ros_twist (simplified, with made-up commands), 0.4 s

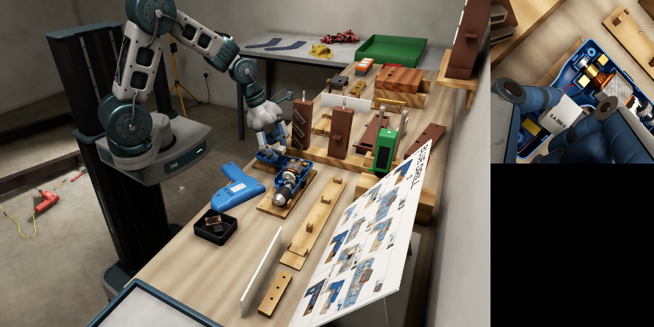R 408 213 91, 39 14 -91, 16 -98 -8, 46, tips 0 -30 157, -16 0 121, 0 36 159, 23 0 94. Base. Camera 884 -537 624, -53 65 -55, 79 62 -3

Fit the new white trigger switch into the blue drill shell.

twist: {linear: {x: 0.001, y: 0.000, z: -0.017}, angular: {x: -0.05, y: 0.22, z: 0.00}}
gripper: {position: 0.031}
thumb: {thumb_x: 0.000, thumb_y: 0.000, thumb_z: 0.000}
index: {index_x: 0.000, index_y: 0.000, index_z: 0.000}
middle: {middle_x: 0.000, middle_y: 0.000, middle_z: 0.000}
ring: {ring_x: 0.000, ring_y: 0.000, ring_z: 0.000}
cmd_vel: {linear: {x: 0.000, y: 0.000}, angular: {z: 0.000}}
